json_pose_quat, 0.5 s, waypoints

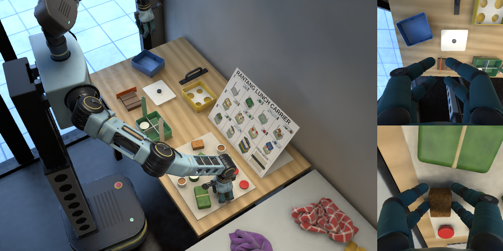R 488 -460 838, 0 0 -100, 4 100 0, 35, tips 19 -26 131, 19 25 131, -19 27 131, -19 -26 131. L 463 303 1146, 0 0 -100, 17 -99 0, 15, tips 19 15 131, 19 -15 131, -19 -15 131, -19 15 131. Base. Camera 28 -1145 2312, 26 57 -78, 91 -41 0
{"right": {"position": [0.488, -0.460, 0.838], "rotation": [0.001, 0.018, 1.000, -0.001], "gripper": 0.035, "thumb": [0.019, -0.026, 0.131], "index": [0.019, 0.025, 0.131], "middle": [-0.019, 0.027, 0.131], "ring": [-0.019, -0.026, 0.131]}, "left": {"position": [0.463, 0.303, 1.146], "rotation": [0.001, 0.996, 0.084, 0.001], "gripper": 0.015, "thumb": [0.019, 0.015, 0.131], "index": [0.019, -0.015, 0.131], "middle": [-0.019, -0.015, 0.131], "ring": [-0.019, 0.015, 0.131]}, "base": [0.000, 0.000, 0.000]}

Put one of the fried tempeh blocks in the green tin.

{"right": {"position": [0.487, -0.452, 0.866], "rotation": [0.000, 0.005, 1.000, -0.001], "gripper": 0.034, "thumb": [0.019, -0.025, 0.131], "index": [0.019, 0.026, 0.131], "middle": [-0.019, 0.026, 0.132], "ring": [-0.019, -0.026, 0.132]}, "left": {"thumb": [0.019, 0.016, 0.131], "middle": [-0.019, -0.015, 0.132]}}
